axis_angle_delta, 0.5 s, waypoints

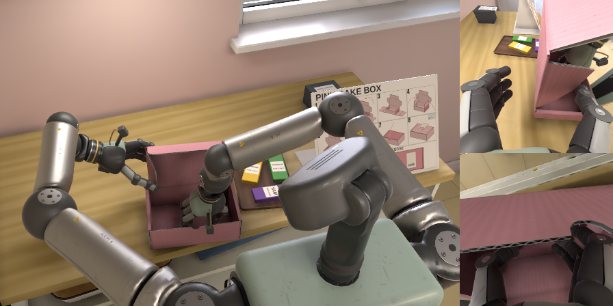R 527 98 881, 29 6 -96, 12 99 9, 42, tips 0 -26 142, 23 47 145, 0 33 146, -23 34 146. L 633 207 1009, -12 -88 -47, -99 13 0, 109, tips 0 76 141, 23 -50 147, 0 -50 147, -23 -50 147. Base. Camera -329 332 1920, 70 -25 -67, -31 -95 3

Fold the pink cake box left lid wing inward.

right position: -0.1 -0.2 -0.9; rotation: -1.00 -0.06 0.01 1.0; gripper: 6.4; thumb: 0.0 -1.5 0.2; index: 0.0 -0.7 0.1; middle: 0.0 0.8 0.0; ring: 0.0 0.7 0.1
left position: 0.1 0.0 0.0; rotation: 0.08 0.06 -0.99 0.9; gripper: 12.6; thumb: 0.0 0.5 0.0; index: 0.0 -1.9 -0.1; middle: 0.0 -1.9 -0.1; ring: 0.0 -1.9 -0.1
base: 0.0 0.0 0.0
